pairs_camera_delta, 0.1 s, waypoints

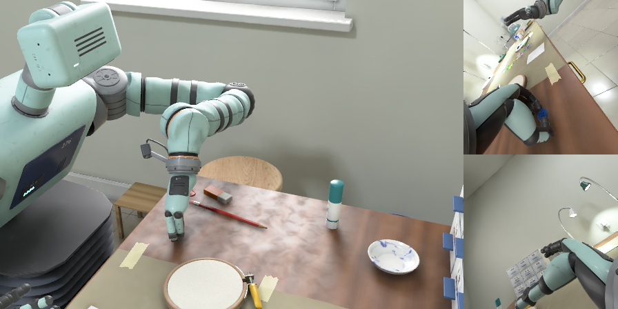R -243 176 599, 71 -42 56, 61 -3 -79, 81, tips 13 -10 103, 18 89 104, 3 90 105. L -102 148 913, 0 87 50, 2 -50 87, 9, tips 14 -24 90, 15 -54 91, 5 -37 62. Camera 571, 0 -87 -49

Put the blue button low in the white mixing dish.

R: position x=+0 y=+0 z=+0 rotation rx=-0.1 ry=+0.0 rz=+0.0 | L: position x=+0 y=-9 z=-5 rotation rx=+0.1 ry=+0.0 rz=+0.0 grip=-9 thumb thumb_x=+1 thumb_y=-4 thumb_z=-1 index index_x=+1 index_y=+5 index_z=-2 middle middle_x=+0 middle_y=+0 middle_z=-4
